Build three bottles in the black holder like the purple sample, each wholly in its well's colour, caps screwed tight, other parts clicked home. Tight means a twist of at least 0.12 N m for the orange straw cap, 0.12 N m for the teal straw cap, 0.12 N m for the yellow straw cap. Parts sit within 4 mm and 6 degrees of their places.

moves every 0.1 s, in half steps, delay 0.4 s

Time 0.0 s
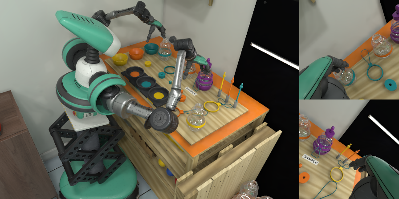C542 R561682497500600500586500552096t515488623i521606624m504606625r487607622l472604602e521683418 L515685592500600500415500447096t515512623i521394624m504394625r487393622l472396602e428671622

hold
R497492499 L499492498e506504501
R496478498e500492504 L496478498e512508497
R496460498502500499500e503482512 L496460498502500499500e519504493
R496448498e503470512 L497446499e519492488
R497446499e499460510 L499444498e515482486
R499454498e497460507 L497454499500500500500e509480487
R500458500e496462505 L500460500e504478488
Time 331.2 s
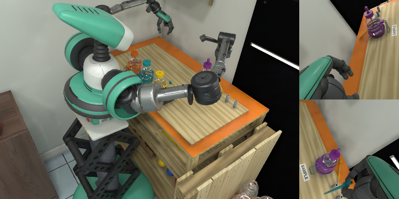C542 R593680518500600500532500595003t515533624i516559626m506544566r490542558l478541553e556640417 L528692627500600500403500525040t515481624i523426625m506426625r490460566l479461559e438650589

R489494505
R476486510
R460476518500498500500
R448470523500496500500
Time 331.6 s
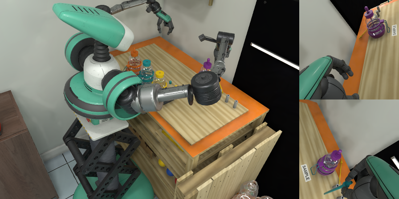C542 R592680518500600500531500595004t515533624i516559626m506544566r490542558l478541553e556640417 L528691627500600500403500525040t515481624i523426625m506426625r490460566l479461559e438650589

R435464529500494500500
R428460531500494500500e490470518
R424458533498494501500
R424456533500494500500
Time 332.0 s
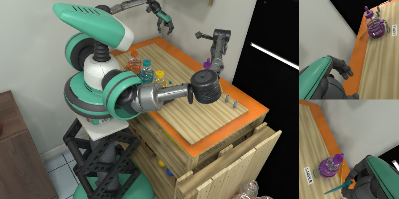C542 R587677521500600500531500595004t515533624i516559626m506544566r490542558l478541553e555639418 L528692627500600500403500525040t515481624i523426625m506426625r490460566l479461559e438650589

R423460535500494500500
R423458535500494500500
R424458533501494502500e482466532
R423458535501494502500
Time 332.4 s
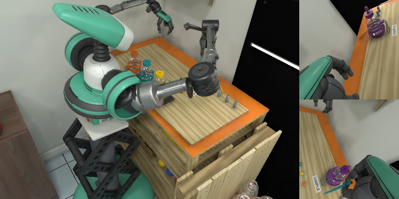C542 R573669528500600500527500596003t515533624i516559626m506544566r490542558l478541553e554633421 L528691627500600500403500525040t515481624i523426625m506426625r490460566l479461559e438650589

R421462533500494500500
R419466532500492500500
R418472531500492500500
R415482530500492500500e478474533
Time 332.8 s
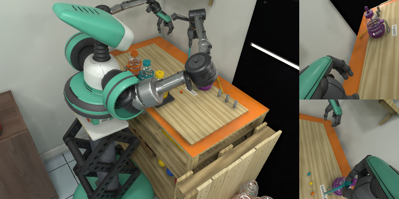C542 R557660535500600500523500597003t515533624i516559626m506544566r490542558l478541553e551628427 L528692627500600500403500525040t515481624i523426625m506426625r490460566l479461559e438650589

R411486528500492500500e475472532
R410488526501492502500e476476534
R410490526501492502500e476480537
R413492527500492500500e474480538
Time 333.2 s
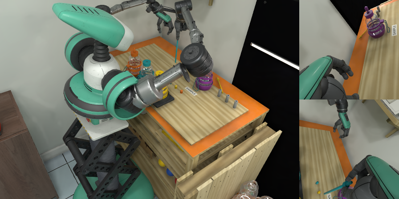C542 R543655541500600500518500598003t515533624i516559626m506544566r490542558l478541553e547622434 L528692627500600500403500525040t515481624i523426625m506426625r490460566l479461559e438650589

R412496525500492500500e471480537
R414504521501494502500
R426514514
R444516509503498501500
